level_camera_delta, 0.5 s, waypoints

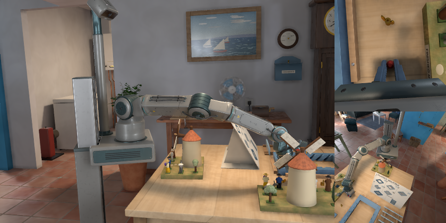R 546 530 1344, 36 93 -7, -21 1 -98, 17. Base. Camera 1347, -1 15 99, 100 4 0

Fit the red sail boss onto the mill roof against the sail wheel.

R424334520500500500483 B500500500
